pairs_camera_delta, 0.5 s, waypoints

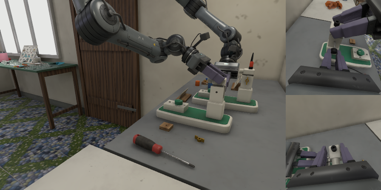R 279 -61 597, 71 64 -28, -55 27 -79, 44. L 312 -31 668, -43 78 -46, -84 -16 52, 18. Base. Camera 1127, -2 -95 -32

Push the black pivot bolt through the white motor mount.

R: position x=+0 y=+0 z=+0 rotation rx=+0.0 ry=-0.1 rz=+0.0 grip=-1 | L: position x=-9 y=+4 z=-12 rotation rx=-0.2 ry=+0.0 rz=+0.2 grip=-10 | base forward=+0 left=+0 turn_left=+0.0
